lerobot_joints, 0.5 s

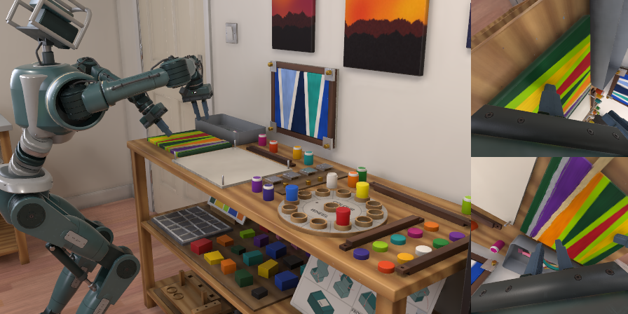R joints 106 24 -101 83 94 -81 14, 554 -97 120, 22 -1 -98, -68 71 -16, 24. L joints 97 45 -112 116 62 -38 -51, 484 72 30, 44 -47 -77, 53 -56 64, 0. Torso joints 263. Base. Camera -380 -1786 541, 52 81 -29, 84 -55 -3
{"right_j1.pos": 105.6, "right_j2.pos": 24.0, "right_j3.pos": -101.3, "right_j4.pos": 83.0, "right_j5.pos": 93.9, "right_j6.pos": -80.7, "right_j7.pos": 14.0, "right_grip.pos": 22, "left_j1.pos": 97.0, "left_j2.pos": 44.7, "left_j3.pos": -111.8, "left_j4.pos": 116.2, "left_j5.pos": 62.1, "left_j6.pos": -38.0, "left_j7.pos": -50.8, "left_grip.pos": 0, "t1.pos": 263.4, "forward.pos": 0.0, "left.pos": 0.0, "turn_left.pos": 0.0}

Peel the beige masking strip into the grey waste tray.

{"right_j1.pos": 109.5, "right_j2.pos": 32.5, "right_j3.pos": -104.2, "right_j4.pos": 121.3, "right_j5.pos": 83.9, "right_j6.pos": -78.8, "right_j7.pos": 8.8, "right_grip.pos": 22, "left_j1.pos": 96.7, "left_j2.pos": 44.3, "left_j3.pos": -112.1, "left_j4.pos": 115.7, "left_j5.pos": 62.5, "left_j6.pos": -37.9, "left_j7.pos": -51.0, "left_grip.pos": 0, "t1.pos": 261.9, "forward.pos": -0.1, "left.pos": -0.2, "turn_left.pos": 0.0}
